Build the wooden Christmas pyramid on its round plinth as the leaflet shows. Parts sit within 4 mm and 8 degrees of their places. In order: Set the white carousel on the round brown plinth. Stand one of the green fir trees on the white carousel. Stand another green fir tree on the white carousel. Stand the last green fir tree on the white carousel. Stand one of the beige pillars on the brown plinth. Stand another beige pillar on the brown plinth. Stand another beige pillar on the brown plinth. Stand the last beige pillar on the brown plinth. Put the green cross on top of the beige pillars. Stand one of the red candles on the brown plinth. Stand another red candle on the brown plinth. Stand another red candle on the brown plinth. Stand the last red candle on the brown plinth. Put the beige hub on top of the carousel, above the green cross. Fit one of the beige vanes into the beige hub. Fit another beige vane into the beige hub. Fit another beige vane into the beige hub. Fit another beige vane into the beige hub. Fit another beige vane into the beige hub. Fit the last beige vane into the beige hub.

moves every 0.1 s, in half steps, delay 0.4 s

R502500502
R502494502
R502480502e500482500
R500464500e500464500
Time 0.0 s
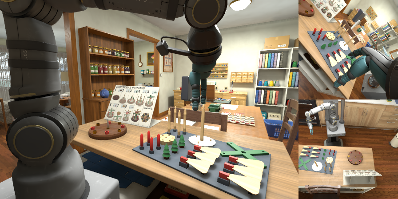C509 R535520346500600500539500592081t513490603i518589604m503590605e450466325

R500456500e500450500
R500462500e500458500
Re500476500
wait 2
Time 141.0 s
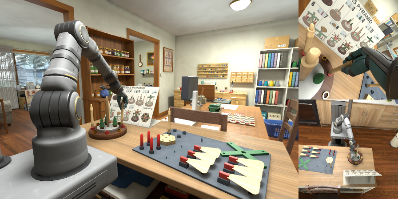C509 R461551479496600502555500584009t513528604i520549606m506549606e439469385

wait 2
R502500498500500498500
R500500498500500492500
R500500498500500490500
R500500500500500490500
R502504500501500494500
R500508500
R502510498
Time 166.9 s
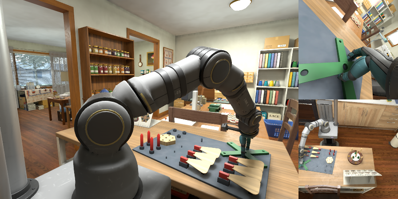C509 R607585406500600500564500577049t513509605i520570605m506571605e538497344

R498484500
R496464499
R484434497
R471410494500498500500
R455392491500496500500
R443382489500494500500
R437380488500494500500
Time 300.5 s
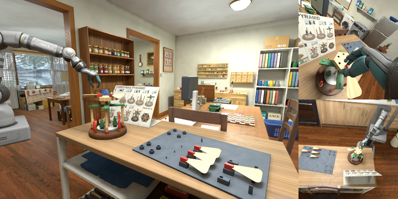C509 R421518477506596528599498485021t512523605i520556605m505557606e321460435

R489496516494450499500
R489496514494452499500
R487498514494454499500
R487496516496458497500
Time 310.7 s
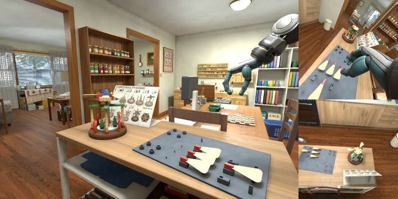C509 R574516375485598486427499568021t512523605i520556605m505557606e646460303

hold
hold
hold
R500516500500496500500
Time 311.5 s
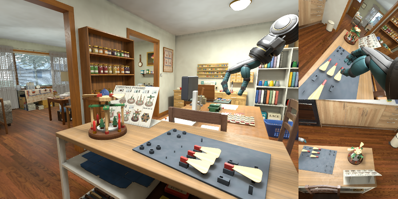C509 R573516375485598485425499566021t512523605i520556605m505557606e647460304

R498550500505454497500
R498548500507452497500
R498548498505450497500
R498548498507450497500
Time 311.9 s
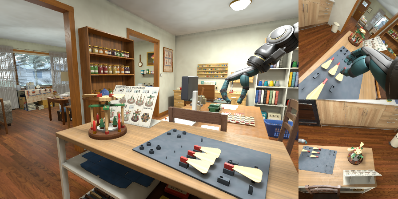C509 R573526375490598485414499551021t512523605i520556605m505557606e645461307

R498548498506450499500
R498548500506452499500
R498548498506452499500
R498548498506452499500
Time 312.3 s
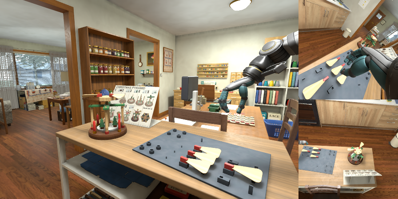C509 R573533374495599486404499527021t512523605i520556605m505557606e641463314

R498548498506452499500
R498548498506452501500
R500546498506452501500
R500546498506450501500
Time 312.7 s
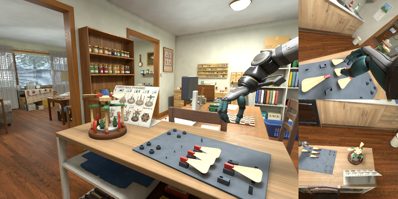C509 R573541374499599489400499499021t512523605i520556605m505557606e638467321

R498548498506450501500
R498548498506450501500
R500548498505452503500
R500548498505452503500
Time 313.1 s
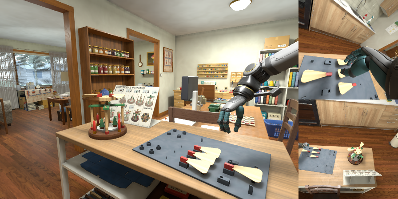C509 R573549373502600493404499471021t512523605i520556605m505557606e635471327

R500548498505452503500
R500550498504454503500
R499552496504460503500
R501550496504470503500
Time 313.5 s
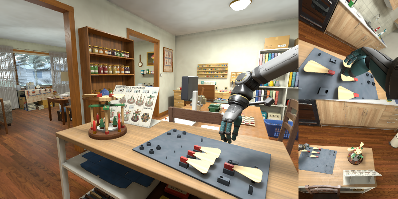C509 R573557373502600497417500444021t512523605i520556605m505557606e632477334

R500544498502480502500
R500532500
R500522500
R500512500
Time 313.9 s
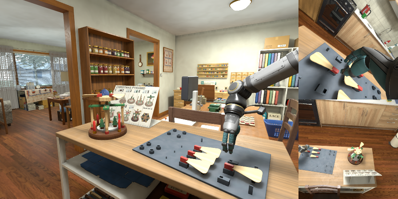C509 R573566373500600499433500426021t512523605i520556605m505557606e629483339

hold
R500502500
hold
hold
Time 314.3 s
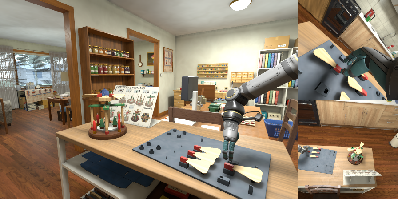C509 R573571373500600499436500423021t512523605i520556605m505557606e628486341

hold
R500500500
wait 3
R500498500
hold
hold
R500510498502500500500
R500522498502502500500
R500534498
R500538498
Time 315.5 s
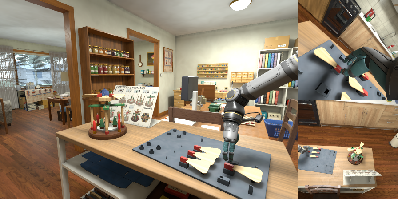C509 R573571373500600499436500423021t512523605i520556605m505557606e628486341

R500534500
R500528500
R500516500
hold
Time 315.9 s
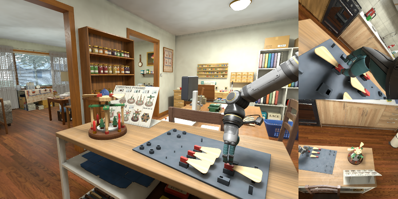C509 R573576372500600500436500424021t512523605i520556605m505557606e627487342

hold
R500500500
Rt500507500i500495500m500494500
hold
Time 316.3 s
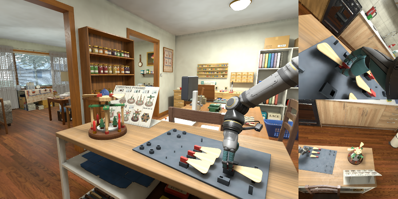C509 R573579372500600500436500423021t512523605i520556605m505557606e627489343

Rt500507500i500495500m500494500
Rt500507500i500495500m500494500
Rt500502499i500495500m500494499
R500500500t501504498i500499499m500498499
Rt501509497i500498499m500498498
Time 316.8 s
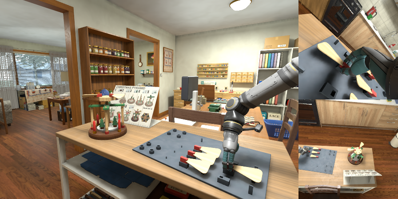C509 R573580372500600500436500424012t512527605i520552605m505552606e627489343

Rt501514496i500498499m500497498
Rt501512497i499496499
hold
Rm499495498
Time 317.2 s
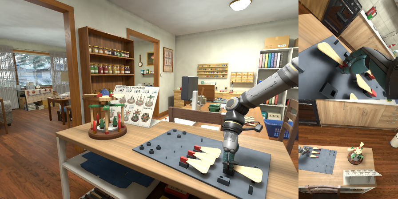C509 R573580372500600500436500424009t513528605i520550605m505550606e627489343

hold
hold
R500484500
R498466498
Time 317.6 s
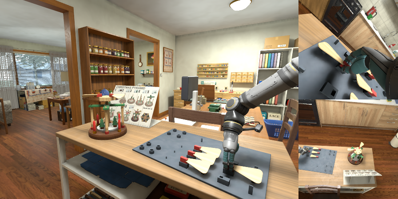C509 R573580372500600500436500424008t513530605i520550606m506550606e627489343

R497444493500504500500
R493430484500510500500
R489426475500524500500
R486430469500536500500
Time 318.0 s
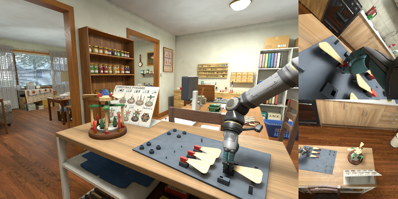C509 R573579372500600500436500424008t513530605i520551606m505550606e627488342

R484440466500544500500
R486450469500548500500
R485456471500548500500t500510497
R487458471498548500500
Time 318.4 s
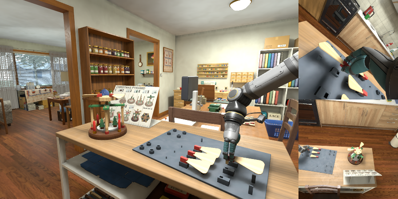C509 R572567369500600501430500429008t513530605i520551606m505550606e630479336

R485458471498548500500
R486460469498548500500
R486460469500548500500
R486460469500548500500
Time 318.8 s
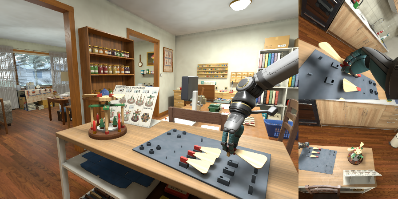C509 R569559364500600501413500451008t513530605i520551606m505550606e634471326

R486460469500548500500
R484460468500548500500
R484462468500548500500
R486460469500548500500
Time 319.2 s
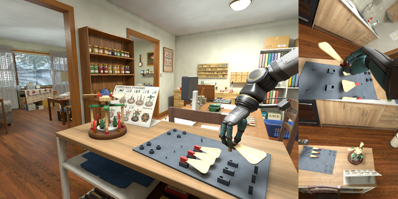C509 R567551358501600500402501481008t512530605i520551606m505550606e638465317

R486460469500548500500
R486460469500548500500
R484462468498548500500
R484462468498548500500t499507498i500497499m500497499
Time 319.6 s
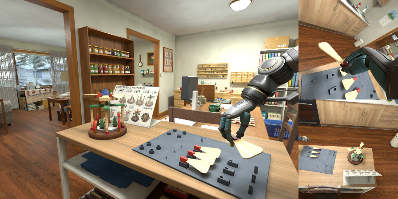C509 R564545353501600500400501506008t512530605i520551606m505550606e642461307

R484462468498550500500
R484460468500550500500
R483460470500550500500t500507498m500496498
R483460470500550500500
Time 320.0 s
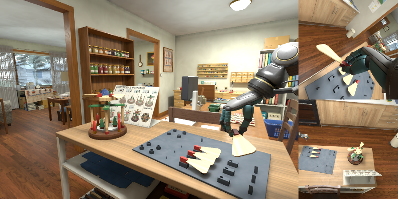C509 R562539348501600500406501533008t512530605i520551606m505550606e646460300

R485460473500550500500
R485460471500550502500
R485460471500550502500
R483462470500550502500
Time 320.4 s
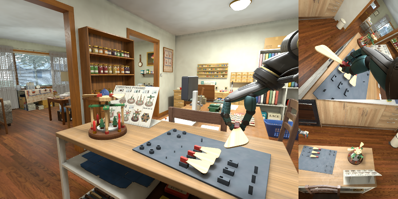C509 R559532342501600499419501558008t511530605i520550605m505551606e648459297

R485462471500550500500
R486462469500550500500
R486462469500548500500
R484462468500548500500
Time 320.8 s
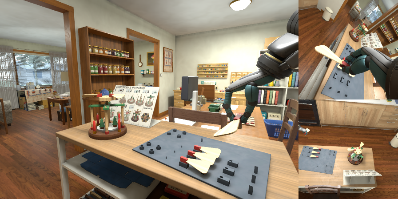C509 R557526337500600499439501579008t511530605i520550605m505551606e647459296

R484460468498548500500t501507498
R482458466498548500500
R481454462500546500500
R481450460500540500500
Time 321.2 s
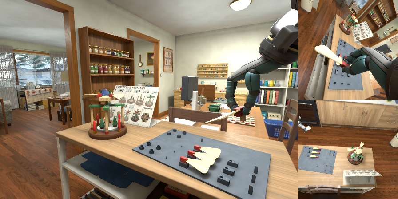C509 R554518331500600499467501595008t511530605i520550605m505551606e642460297

R483452462500528500500
R486460469500516500500
R491476482500508500500
hold
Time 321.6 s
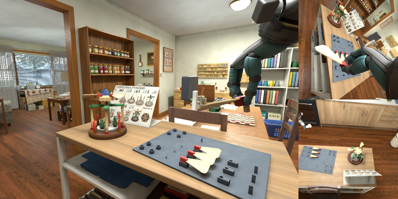C509 R551511324500600499494501600008t512530605i520550605m505550606e634462299

hold
hold
hold
hold
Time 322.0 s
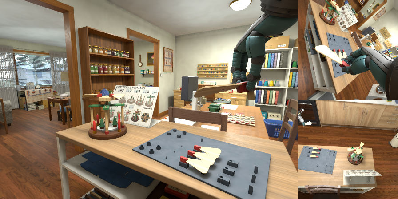C509 R549506320499600499502501600008t512530605i520550605m505550605e629464299

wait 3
B500501499
B501504494
B501510487
Rt502507498i499496499 B502516479
B503521473
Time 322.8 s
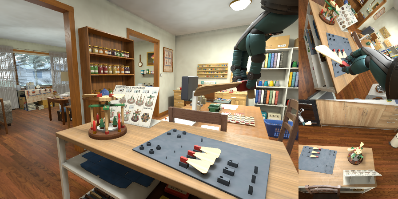C509 R549506320499600499502501600008t512530605i520550605m505550605e629464299

B504526466
B505531459
R500500502 B506536452
B507540446
